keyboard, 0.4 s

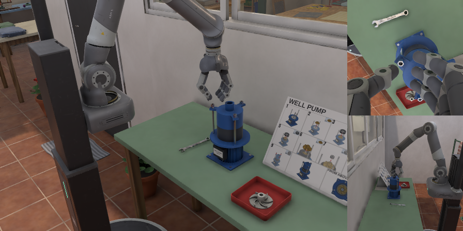R 124 594 1334, 1 100 0, 98 -1 19, 23, tips 0 -24 176, 30 22 178, 0 22 178, -30 21 178. Camera 891, -4 45 89, 100 8 0

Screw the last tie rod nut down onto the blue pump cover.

> a8 f28 s1 q22 x1
